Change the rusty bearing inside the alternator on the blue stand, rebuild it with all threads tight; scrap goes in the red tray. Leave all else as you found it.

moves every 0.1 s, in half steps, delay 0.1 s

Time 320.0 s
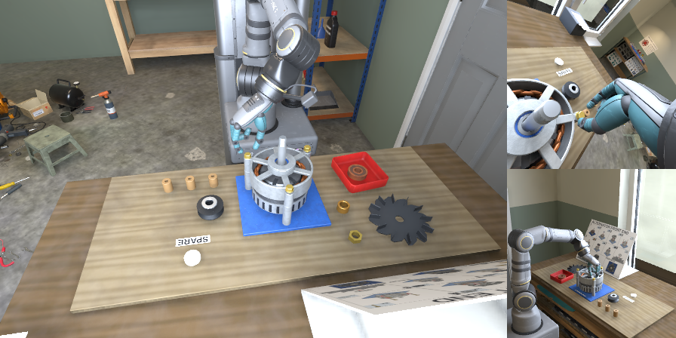C542 R494594380500600500407500462012t512522604i513557605m506536562e503534468

R527418466502404499500
R531432461500386500500
R532448455500378500500
R532464455500374500500
R532478452499372498500
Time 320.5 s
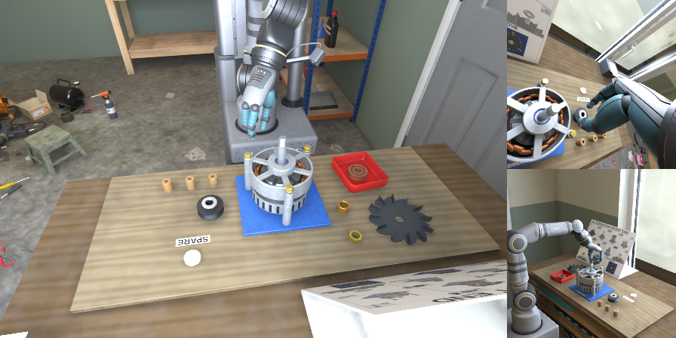C542 R500579373500600502453501412012t512522604i513557605m506536562e503534474

R532490452499372498500
R532498452498372497500
R532508452496374498500
R534520451498372497500
R534536451498372497500
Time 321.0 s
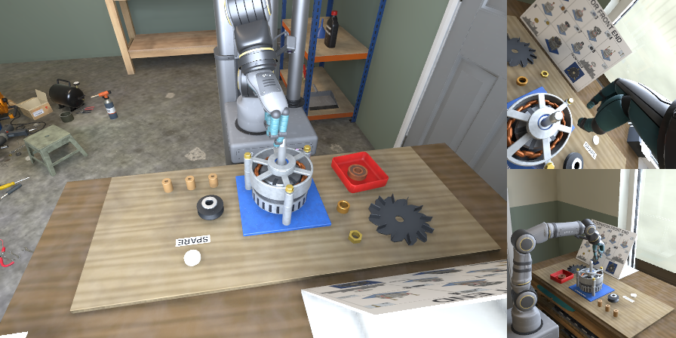C542 R507578364499600501538501407012t512522604i513557605m506536562e499534466

R535554453500372497500
R532566455500380497500
R527564463500398497500
R520552473499422498500
R511532485499454498500
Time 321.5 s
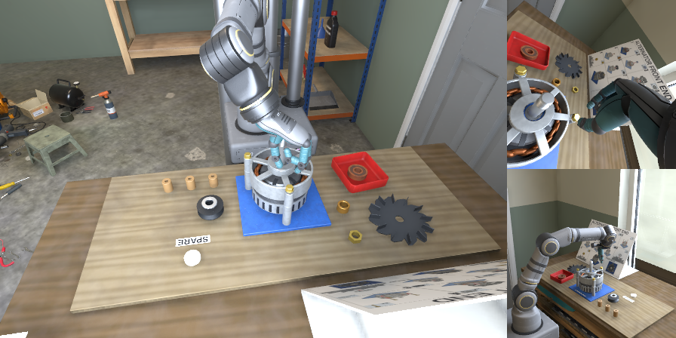C542 R513588355499600501593501464012t512522604i513557605m506536562e495541441

R504516492499478498500
hold
hold
hold
R500508500500522500500
R498518501500544500500
